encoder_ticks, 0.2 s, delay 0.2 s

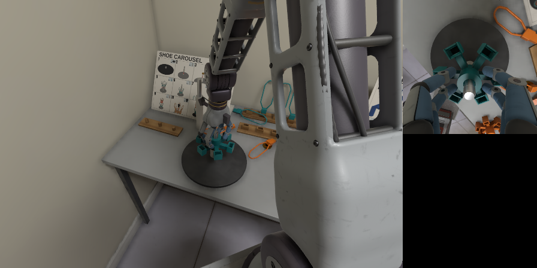R joints 6 30 120 0 30 62, 760 -48 87, 0 0 -100, 38 -93 0, 48, tips 19 -33 146, 18 31 146, -18 32 146, -18 -34 146. Torso joints 378. Base. Head -19 44. Camera 301 163 593, 68 -23 -69, -32 -95 0
2116,2391,3414,2051,2387,2750,48,19,-33,146,18,31,146,-18,32,146,-18,-34,146,378,0,0,2048,1833,2549

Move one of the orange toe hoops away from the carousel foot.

2116,2390,3413,2051,2389,2750,46,18,-31,146,18,32,146,-18,31,146,-18,-31,146,381,0,0,2048,1833,2549
